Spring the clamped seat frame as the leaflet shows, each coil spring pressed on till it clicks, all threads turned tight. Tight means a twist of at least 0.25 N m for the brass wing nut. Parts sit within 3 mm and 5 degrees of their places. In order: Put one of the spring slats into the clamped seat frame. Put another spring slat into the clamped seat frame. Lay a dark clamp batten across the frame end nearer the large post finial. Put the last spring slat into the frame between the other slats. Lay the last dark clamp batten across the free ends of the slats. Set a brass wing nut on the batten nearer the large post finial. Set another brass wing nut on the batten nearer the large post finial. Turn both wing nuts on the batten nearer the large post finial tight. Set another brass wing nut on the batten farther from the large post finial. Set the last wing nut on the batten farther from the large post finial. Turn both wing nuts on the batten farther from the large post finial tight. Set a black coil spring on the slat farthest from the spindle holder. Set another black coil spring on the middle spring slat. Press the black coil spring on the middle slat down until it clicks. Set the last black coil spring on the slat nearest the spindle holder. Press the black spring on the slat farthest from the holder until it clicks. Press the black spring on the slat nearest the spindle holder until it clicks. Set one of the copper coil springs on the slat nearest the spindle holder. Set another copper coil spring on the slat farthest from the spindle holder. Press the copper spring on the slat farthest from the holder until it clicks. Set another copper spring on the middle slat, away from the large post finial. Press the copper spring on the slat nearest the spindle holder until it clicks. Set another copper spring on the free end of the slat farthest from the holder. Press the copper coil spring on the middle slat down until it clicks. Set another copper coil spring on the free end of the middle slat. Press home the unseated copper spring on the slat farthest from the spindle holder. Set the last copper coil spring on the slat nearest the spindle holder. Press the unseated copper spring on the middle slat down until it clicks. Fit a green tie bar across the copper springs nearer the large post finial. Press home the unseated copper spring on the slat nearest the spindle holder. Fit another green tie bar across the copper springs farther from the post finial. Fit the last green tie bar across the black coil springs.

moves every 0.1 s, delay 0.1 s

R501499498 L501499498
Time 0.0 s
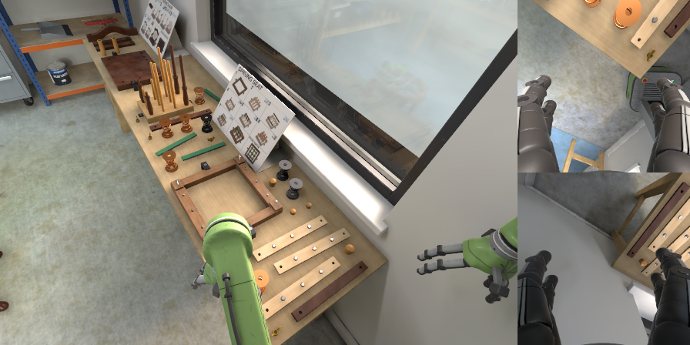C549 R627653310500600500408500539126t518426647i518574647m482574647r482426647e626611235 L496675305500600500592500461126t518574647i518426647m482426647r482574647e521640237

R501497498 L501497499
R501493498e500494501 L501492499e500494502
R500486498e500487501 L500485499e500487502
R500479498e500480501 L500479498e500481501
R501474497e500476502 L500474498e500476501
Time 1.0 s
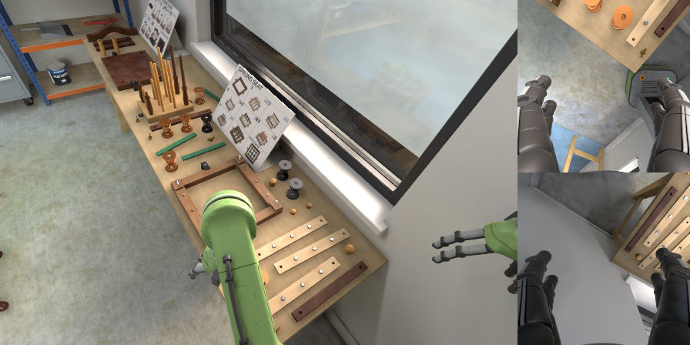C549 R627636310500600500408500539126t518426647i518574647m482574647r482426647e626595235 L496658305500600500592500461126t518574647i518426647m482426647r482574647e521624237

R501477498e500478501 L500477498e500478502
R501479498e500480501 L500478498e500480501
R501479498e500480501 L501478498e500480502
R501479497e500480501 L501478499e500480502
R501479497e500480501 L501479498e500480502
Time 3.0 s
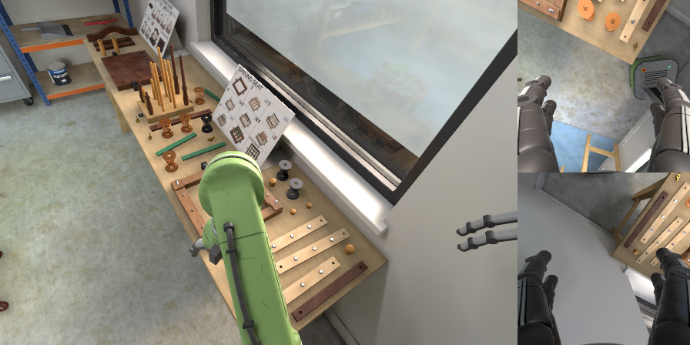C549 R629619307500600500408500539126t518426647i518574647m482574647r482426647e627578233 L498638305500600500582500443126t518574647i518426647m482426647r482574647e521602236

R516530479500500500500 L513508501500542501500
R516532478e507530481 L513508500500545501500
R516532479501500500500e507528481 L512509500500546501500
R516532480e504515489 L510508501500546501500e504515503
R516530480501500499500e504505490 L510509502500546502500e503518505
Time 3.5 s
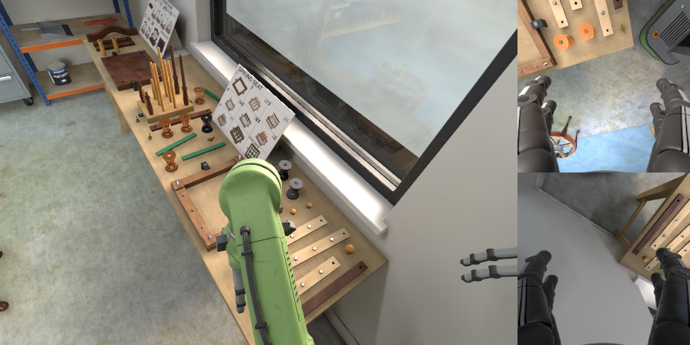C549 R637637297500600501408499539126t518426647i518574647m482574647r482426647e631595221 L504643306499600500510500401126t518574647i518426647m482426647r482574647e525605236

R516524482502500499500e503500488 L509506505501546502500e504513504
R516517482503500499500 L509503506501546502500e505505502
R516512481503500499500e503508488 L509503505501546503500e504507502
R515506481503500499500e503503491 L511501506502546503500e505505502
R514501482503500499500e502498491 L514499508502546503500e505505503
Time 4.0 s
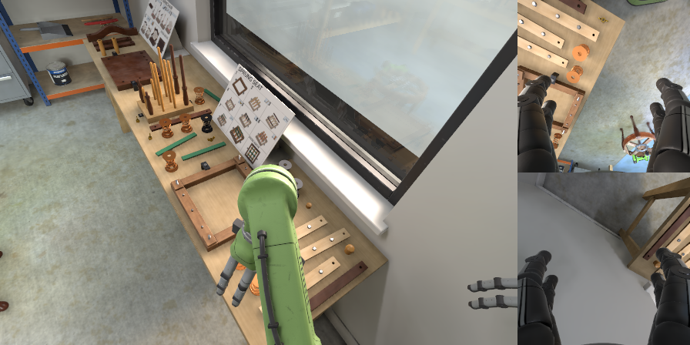C549 R644645289502600505408500539126t518426647i518574647m482574647r482426647e633599212 L508646310496600503440500420126t518574647i518426647m482426647r482574647e526609236

R514501482503500499500e502499490 L515498509503546502500e505504502
R514499482504500498500 L517498509503546501500
R513499482 L519498508503545501500
R512499482503500499500e502504491 L522498506503544501500e505504502
R511499484502500499500 L522498505503541500500e504508503
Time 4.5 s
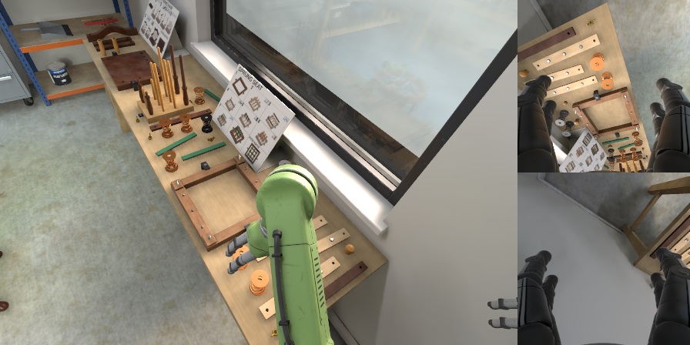C549 R651645280504599511408500539126t518426647i518574647m482574647r482426647e634601199 L518645315500599511400500497126t518574647i518426647m482426647r482574647e529611236

R509499486502500499500 L519499503503535500500
R506501488 L515500501502527500500
R504499493501501500500 L510498500501517500500
R502500495 L506498500501509499500
R501500497500500500500 L503499499501504499500
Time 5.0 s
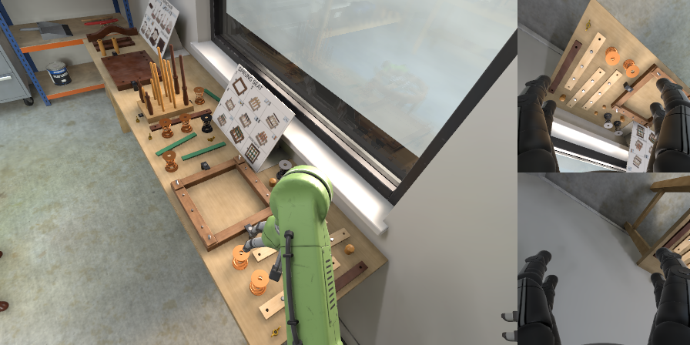C549 R654645275505599513408499540126t518426647i518574647m482574647r482426647e634606195 L525645316505599513408500539126t518574647i518426647m482426647r482574647e530611237

hold
hold
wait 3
R501499498 L500498498
R501498497 L500498497
hold
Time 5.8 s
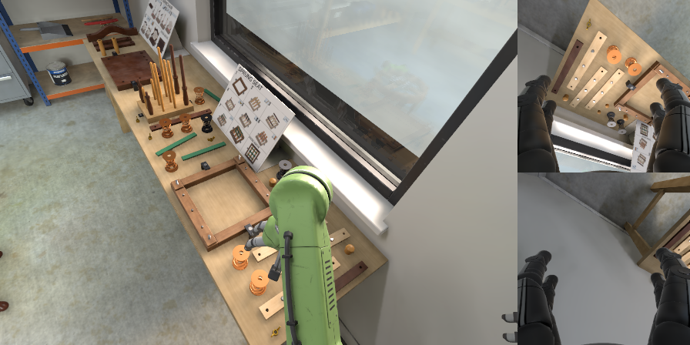C549 R654645275505599513408500539126t518426647i518574647m482574647r482426647e634606195 L525645316506599513408500540126t518574647i518426647m482426647r482574647e530611236

hold
hold
hold
B499503498
B497508495
B495515491
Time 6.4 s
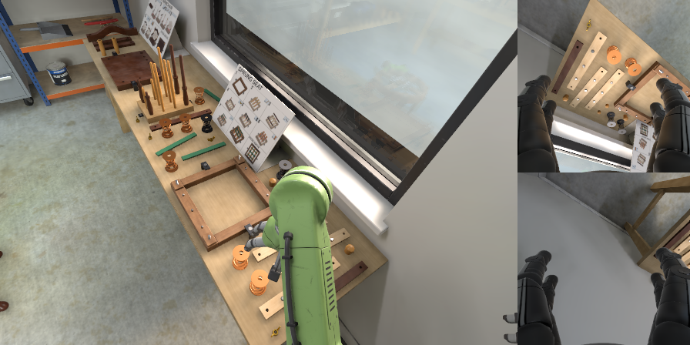C549 R654645274505599513408499540126t518426647i518574647m482574647r482426647e633606194 L526645316506599513408500540126t518574647i518426647m482426647r482574647e529611236

L498499499500500500500 B493522487
B491528483
B489534479
B487540476
L498500499 B485546472
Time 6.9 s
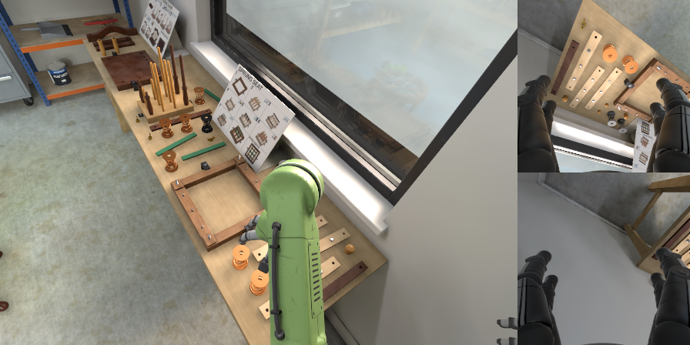C549 R646645271506599513411499545126t518426647i518574647m482574647r482426647e619606192 L521645320506599513411500545126t518574647i518426647m482426647r482574647e519611241

B484550470
B483554467
B482558465
B481561463
B481563462
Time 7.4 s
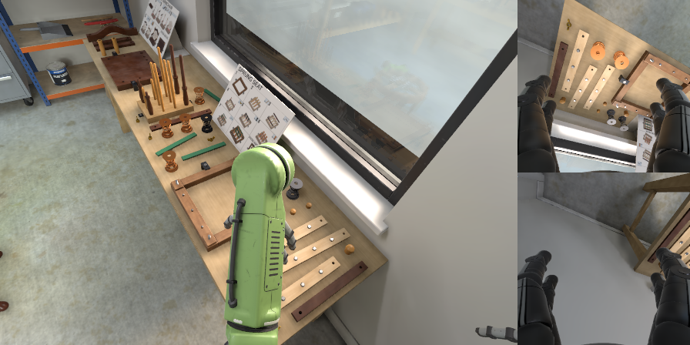C549 R632645266507599512416499554126t518426647i518574647m482574647r482426647e599606190 L512645327507599512416500554126t518574647i518426647m482426647r482574647e503611248

B480565460
B480567459
B479567459
B480567460
B480566460
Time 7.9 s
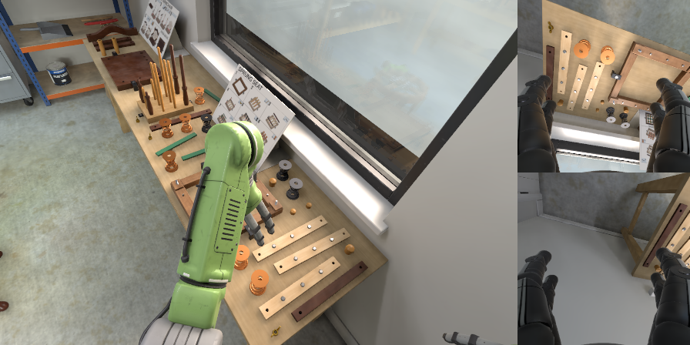C549 R611645261509599511424499565126t518426647i518574647m482574647r482426647e568606191 L501645339509599511424500565126t518574647i518426647m482426647r482574647e482611262

L500499499 B481564462
B481562463
B482558465
B483554466
B484550469
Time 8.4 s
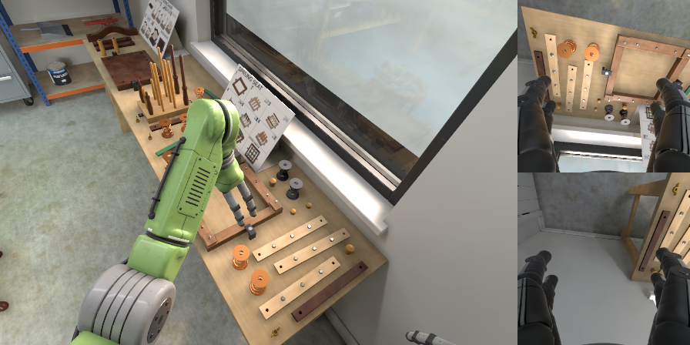C549 R589645260510599509435500576126t518426647i518574647m482574647r482426647e534606198 L492645354511599509435500576126t518574647i518426647m482426647r482574647e460611281

B485546472
R501500498 B487540476
B489534479
B491529483
B492522486
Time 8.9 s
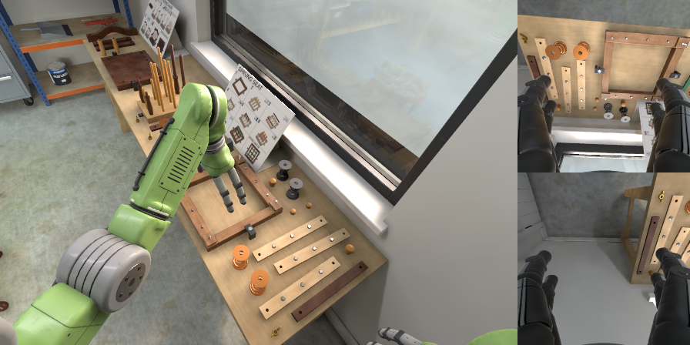C549 R576645261511599508442500581126t518426647i518574647m482574647r482426647e517606203 L487645363512599508442500581126t518574647i518426647m482426647r482574647e450611293

B495515491
B497508495
B499505498
B500506499
B500512500
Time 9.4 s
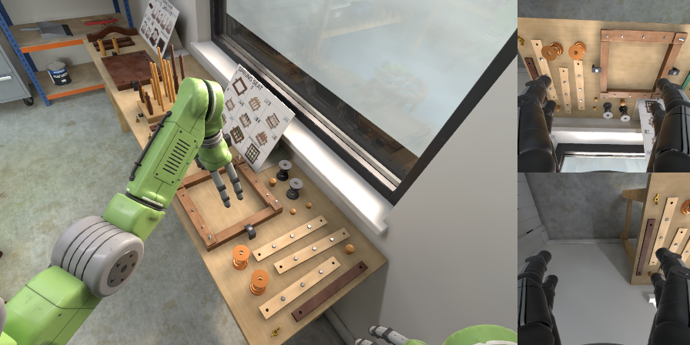C549 R573645261511599508444499583126t518426647i518574647m482574647r482426647e512606205 L486645365512599508444500583126t518574647i518426647m482426647r482574647e448611296

B500520500
B500529500
B500536500
B500542500
B500547499
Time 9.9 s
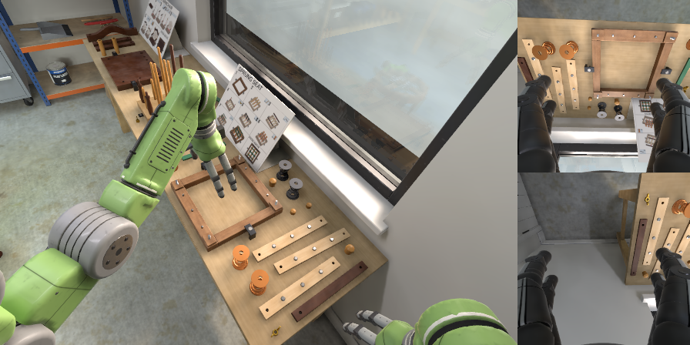C549 R565645272511599508444499583126t518426647i518574647m482574647r482426647e504606218 L479645376512599508444500583126t518574647i518426647m482426647r482574647e439611309

B500552499
B500555499
B500559499
B500562499
B500564499
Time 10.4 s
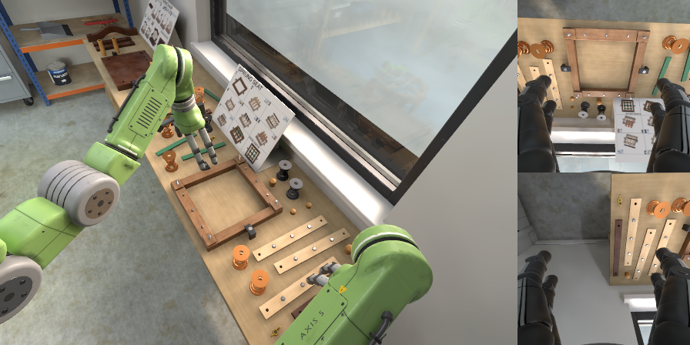C549 R550645295511599508444499583126t518426647i518574647m482574647r482426647e488606241 L464645399512599508444500583126t518574647i518426647m482426647r482574647e423611332

B500565499
B500565499
B500563499
B500561500
B500558500
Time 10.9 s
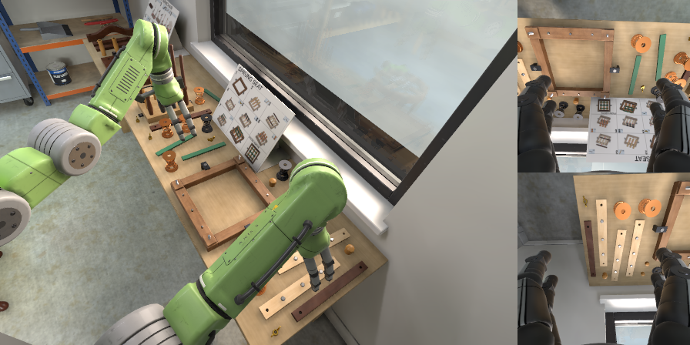C549 R531645322511599508444500583126t518426647i518574647m482574647r482426647e469606268 L446645427512599508444500583126t518574647i518426647m482426647r482574647e405611360

B500554499
B500550499
B500545499
B500539500
B500533500
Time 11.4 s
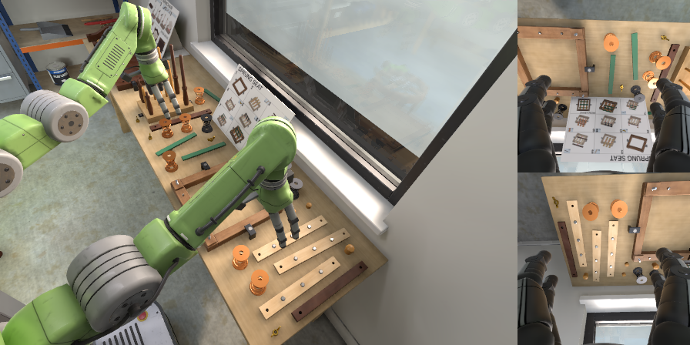C549 R517645344511599508445500583126t518426647i518574647m482574647r482426647e456606289 L432645448512599508445500583126t518574647i518426647m482426647r482574647e392611380

B500526500
B500519499
B500511499
hold
hold
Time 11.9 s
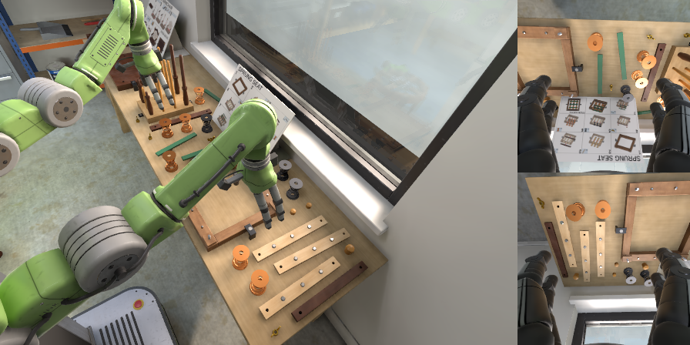C549 R511645352511599508445500583126t518426647i518574647m482574647r482426647e451606295 L426645457512599508445500583126t518574647i518426647m482426647r482574647e387611387

hold
hold
hold
hold
hold
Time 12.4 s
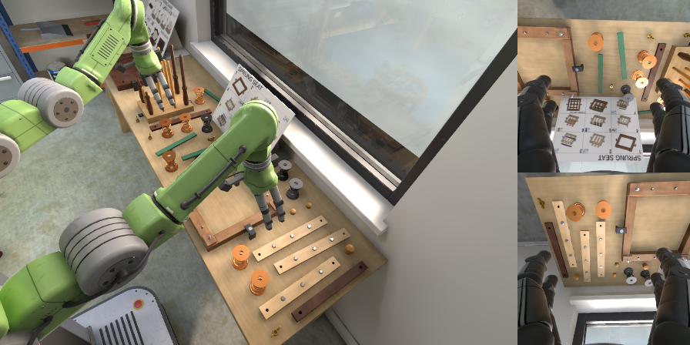C549 R512645351511599508445499583126t518426647i518574647m482574647r482426647e451606296 L427645456512599508445500583126t518574647i518426647m482426647r482574647e387611387

hold
hold
hold
R503504495498500502500t500504500i500496500m500496500r500504500 L498503500498500502500t500495500i500505500m500505500r500495500
R506510491497500505500t500510500i500490500m500490500r500510500e511504505 L496510503497500505500t500490500i500510500m500510500r500490500e502496505
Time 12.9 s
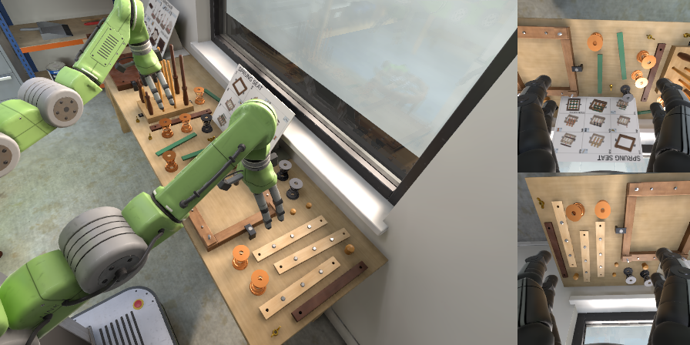C549 R512645352511599508445500583126t518426647i518574647m482574647r482426647e451606296 L426645457512599508445500583126t518574647i518426647m482426647r482574647e387611388

R513520485496501506500t500512500i500488500m500488500r500511500e509504503 L492519506496500506500t500488500i500512500m500512500r500488500e504500510
R519529478496501506500t500510500i500489500m500489500r500511500 L489528509496500506500t500490500i500511500m500511500r500489500
R526538470496501505500t500507500i500489500m500489500r500511500 L485538511496500505500t500493500i500511500m500511500r500489500
R528545466497502504500t500505500i500489500m500489500r500511500 L484545511497500504500t500495500i500511500m500511500r500489500
R525547468t500505500i500489500m500489500r500511500 L485547509t500495500i500511500m500511500r500489500
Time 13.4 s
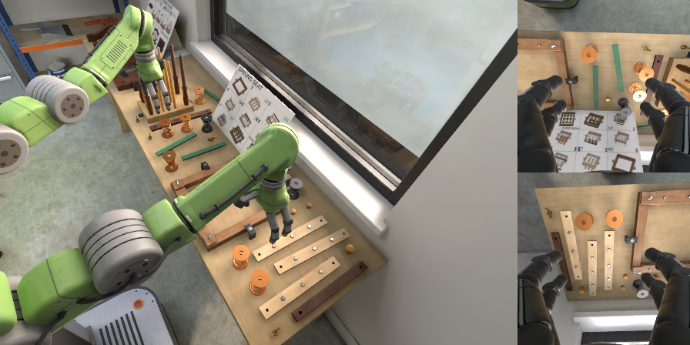C549 R520660341501600501446500584098t518442647i518556647m482556647r482443647e459610295 L421659461502600500445501583099t518558647i518444647m482444647r482556647e388615393

R519547474500501500500t500506500i500496500m500496500r500509500 L489546506501500501500t500494500i500511500m500511500r500489500
R512548482t500507500i500496500m500496500r500504500 L493548502t500493500i500510500m500510500r500490500
R507548490t500508500i500497500m500497500r500503500 L497548500t500492500i500504500m500504500r500496500
R503549496t500503500i500489499m500489499r500510499 L499548499t500491500i500504500m500504500r500496500
R501547499t500498500i500499500m500499500r500501500 L500546500t500495500i500501500m500501500r500499500
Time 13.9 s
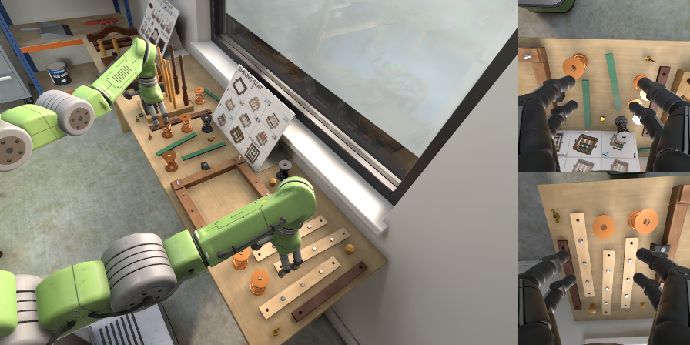C549 R528684331499600500447499585079t518452647i518547647m482547647r482453647e462622292 L417684464500600499445500583076t518548647i518457647m482457647r482543647e387627393

R499542500t500502500i500501500m500501500r500499500e500524501 L500542499t500496500i500513499m500513499r500487499e500510499
R499535500i500503500m500503500 L500535499t500501500i500501500m500501500r500499500
R499524499 L500523498t500499500i500501500m500501500r500499500
R499514499 L500514499t500497500i500495500m500495500r500505500
hold
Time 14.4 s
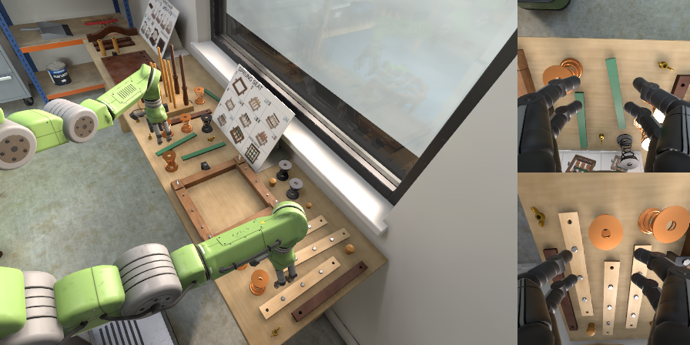C549 R528702331499600500447500585076t518454647i518546647m482546647r482454647e462629292 L417702464500600500445500583067t518544647i518461647m482461647r482539647e387631394

R499502499 L499501499
hold
hold
B501501500
B506507500
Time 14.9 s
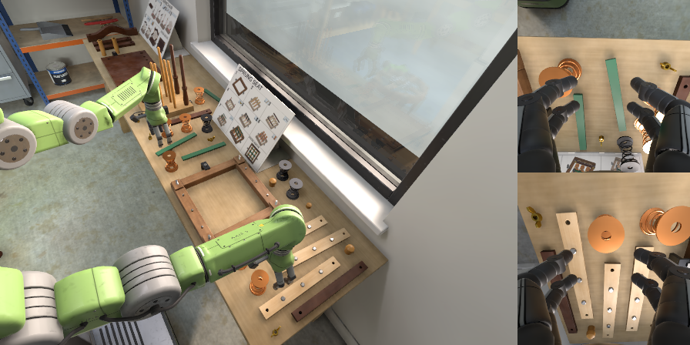C549 R528704331500600500447500585076t518454647i518546647m482546647r482454647e462630292 L417703464500600500445500583066t518541647i518459647m482459647r482541647e387631393

B514518500
L500501501 B524530499
B532540499
B537545499
B536545499
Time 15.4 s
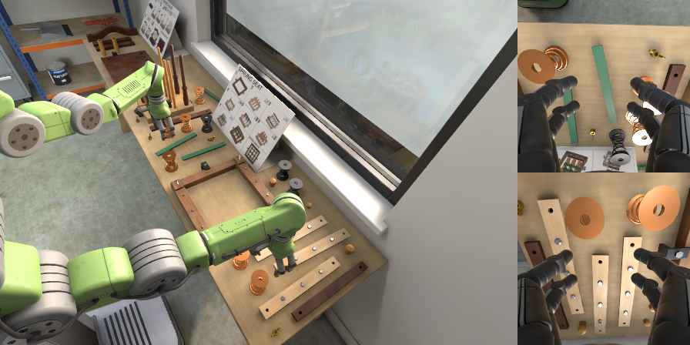C549 R529703343500600501447499585076t518454647i518546647m482546647r482454647e463630306 L419702476500600501445499584066t518541647i518459647m482459647r482541647e389631408

B532539499
B524530499
B513516499
hold
hold
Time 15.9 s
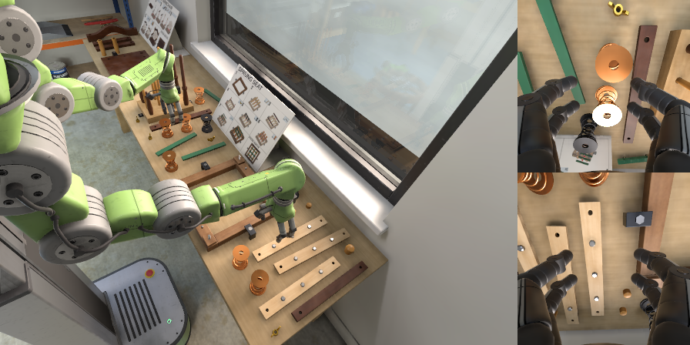C549 R532704368500600499447500585076t518454647i518546647m482546647r482454647e465630328 L422705502500600499445500584066t518541647i518459647m482459647r482541647e391631429

hold
hold
R500500505
hold
hold
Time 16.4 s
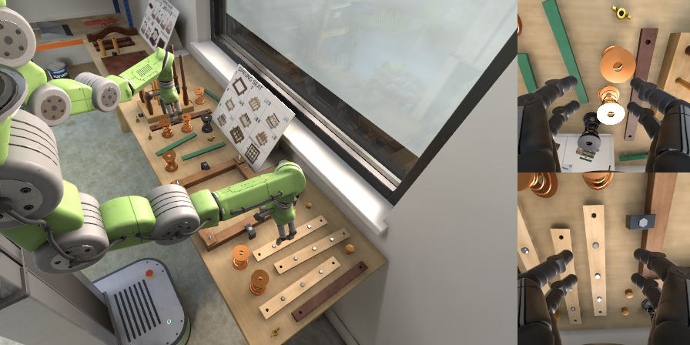C549 R532704367500600500448500585076t518454647i518546647m482546647r482454647e465630328 L422703500500600500445500584066t518541647i518459647m482459647r482541647e391631430

hold
hold
hold
R504505495 L499499496
R508513493 L499499493
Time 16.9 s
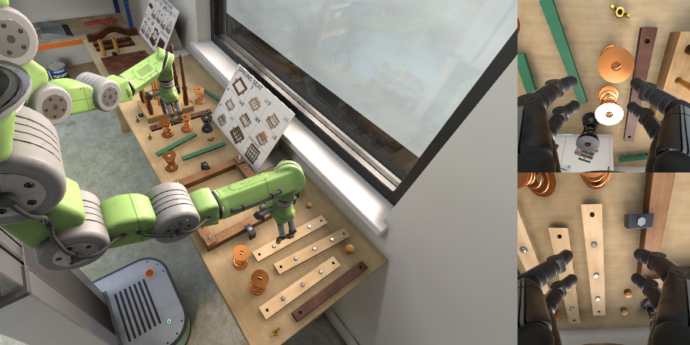C549 R531704366500600500448500585076t518454647i518546647m482546647r482454647e466630328 L422703500500600500445500584066t518541647i518459647m482459647r482541647e391631429

R511523491 L498500487
R510529490 L497499483500499500500
R506526492 L497499483
R501518496 L498498488
R500508499
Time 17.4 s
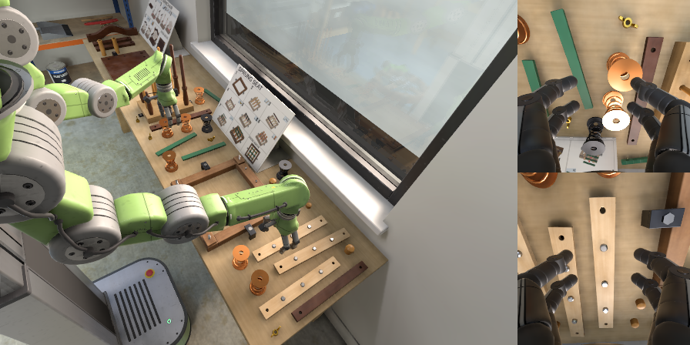C549 R536716363499600500448500585076t518454647i518546647m482546647r482454647e470632328 L420703494500600500445500583066t518541647i518459647m482459647r482541647e389633423

L499500497
hold
hold
hold
hold
